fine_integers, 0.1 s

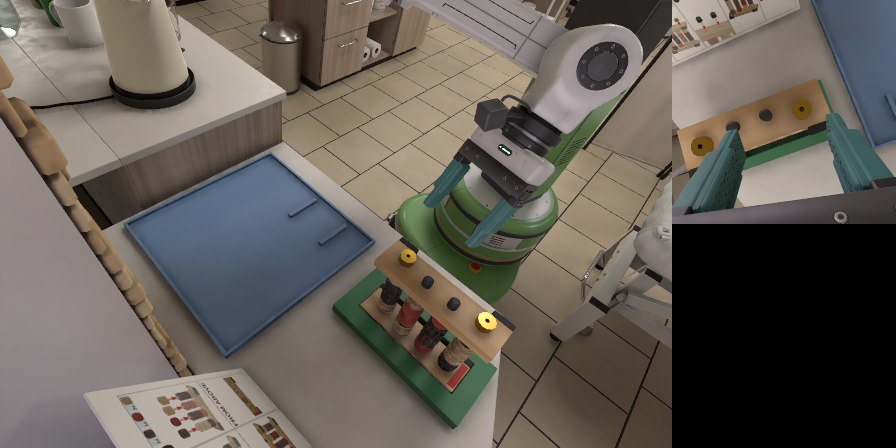R 672 306 1003, 50 6 -87, 10 -99 -1, 70. Base. Camera 1004 497 1366, -38 -52 -77, -88 47 11
67178,30600,100326,-30001,-1500,-8016,6963,0,0,0

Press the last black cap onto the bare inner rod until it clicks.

66962,30415,100578,-30042,-1491,-7995,6963,-4,-9,-4
